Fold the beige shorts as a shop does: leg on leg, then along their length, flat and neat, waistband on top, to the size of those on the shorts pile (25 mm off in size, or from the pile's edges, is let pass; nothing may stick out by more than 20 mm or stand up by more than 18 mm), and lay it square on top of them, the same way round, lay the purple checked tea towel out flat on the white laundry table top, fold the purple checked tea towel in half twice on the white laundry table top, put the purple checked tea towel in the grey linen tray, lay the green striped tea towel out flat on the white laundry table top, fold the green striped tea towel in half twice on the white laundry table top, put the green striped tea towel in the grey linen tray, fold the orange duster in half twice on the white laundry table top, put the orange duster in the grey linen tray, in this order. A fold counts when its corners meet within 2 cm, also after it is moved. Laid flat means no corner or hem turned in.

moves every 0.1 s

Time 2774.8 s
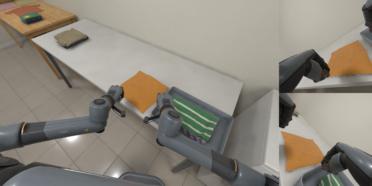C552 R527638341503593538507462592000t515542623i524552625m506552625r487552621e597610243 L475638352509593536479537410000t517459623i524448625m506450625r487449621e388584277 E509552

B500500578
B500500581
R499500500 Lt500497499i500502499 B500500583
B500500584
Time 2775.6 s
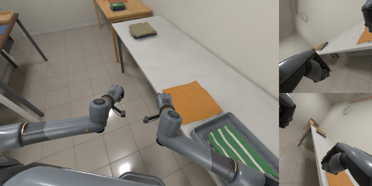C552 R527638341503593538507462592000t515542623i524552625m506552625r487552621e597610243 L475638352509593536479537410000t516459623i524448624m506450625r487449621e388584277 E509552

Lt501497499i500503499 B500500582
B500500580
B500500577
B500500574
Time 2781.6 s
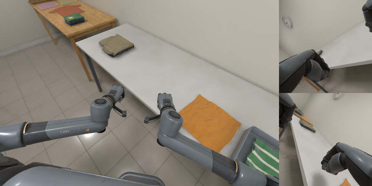C552 R528638341503593538508462592000t515542623i524552625m506552625r487552621e596610248 L476638352509593536479537410000t517459623i524448625m506450624r487449621e385585270 E509552

Lt500497499 B500500417
B500500419
B500500422
B500500425
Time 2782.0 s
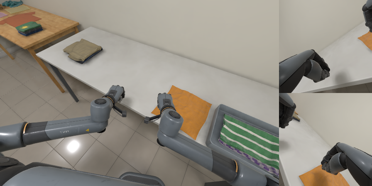C552 R528638341503593538508462592000t515542623i524552625m506552625r487552621e596610248 L476638352509593536479537410000t516459623i524448625m506449624r487449621e385585271 E509552

B500500428
B500500432
B500500435
B500500440
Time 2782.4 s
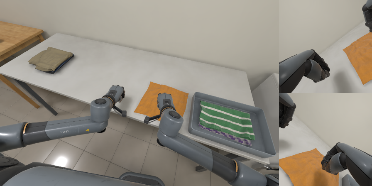C552 R528638341503593538508462592000t515542623i524552625m506552625r487552621e596610247 L476638352509593536479537410000t516459623i524448625m506449624r487449621e385585271 E509552

L499499500 B500500444
B500500449
B500500454
B500500459
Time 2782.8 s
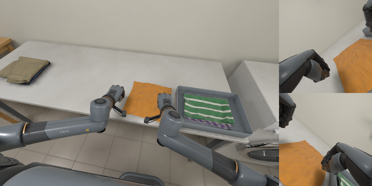C552 R528638341503593538508462592000t515542623i524552625m506552625r487552621e596610245 L476637352509593536479537410000t516459623i524448625m506449624r487449621e387585274 E509552

Li500503499 B500500465
R499500500 L499500499 B500500472
Re502498503 B500500477
L499500500 B500500483
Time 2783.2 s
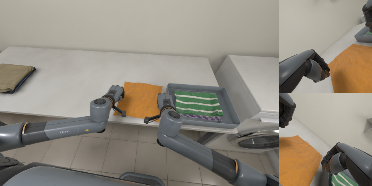C552 R528638341503593538508462592000t515542623i524552625m506552625r487552621e596610246 L476637352509593536479537410000t516459623i524448625m506449624r487449621e386585273 E509552

R499499501 L499500500 B500500489
B500500495
hold
hold
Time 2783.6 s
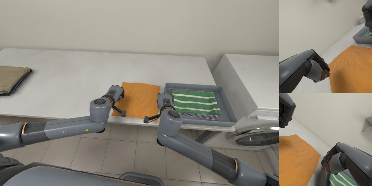C552 R527638341503593538508462592000t515542623i524552625m506552625r487552621e597610246 L476637352509593536479537410000t516459623i524448625m506449624r487449621e386584274 E509552

R499504500 L499504499
R498509500500499500500 L497509498500499500500
R496515499 L495515497
R494518499500498500500 L494519497500499500500
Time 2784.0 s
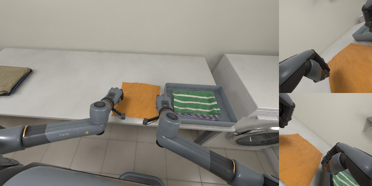C552 R526643341503593538507462592000t515542623i524552625m506552625r487552621e596611246 L474642351508593537480537409000t516459623i524448625m506449624r487449621e386586272 E509552

R494520499500498500500 L494520497500498500500
R494520500500498500500 L494520496500498500500
R494520500500498500500 L494520496500498500500
R495520499e497501501 L494520497e502505496
